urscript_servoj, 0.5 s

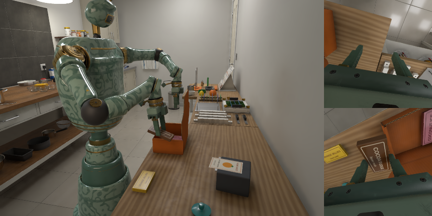R joints 55 38 -63 116 96 -123 118, 425 -160 139, 14 -1 -99, 15 99 1, 53. L joints 98 57 -114 113 106 -82 81, 420 282 142, 0 0 -100, -2 100 0, 73. Torso joints 362. Base. Camera 651 -996 500, -24 93 -28, 97 24 -3
servoj([0.9551, 0.6574, -1.1063, 2.0284, 1.6709, -2.1549, 2.0524]) # right
rq_move(131) # right
servoj([1.7053, 1.0012, -1.9863, 1.9667, 1.8425, -1.4244, 1.4101]) # left
rq_move(85) # left
set_torso([0.362])
set_base([0.000, 0.000, 0.0000])

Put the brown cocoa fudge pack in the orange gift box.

servoj([0.9059, 0.3961, -1.2711, 2.0670, 1.2401, -2.1752, 2.1118]) # right
rq_move(138) # right
servoj([1.7062, 0.9998, -1.9862, 1.9674, 1.8433, -1.4253, 1.4123]) # left
